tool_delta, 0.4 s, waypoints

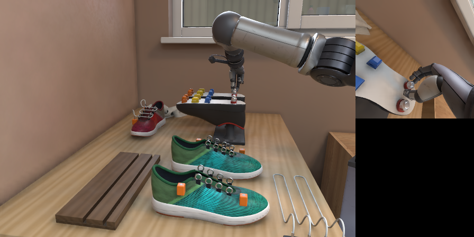R 234 210 1210, -1 100 -1, 43 2 90, 24, tips 13 21 105, 20 58 105, 5 58 105, -8 34 55. Base. Camera 382, 0 27 96, 100 0 0

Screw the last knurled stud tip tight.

R497503500499498408495t500504500i500498500m500497500r500500500 B500500500
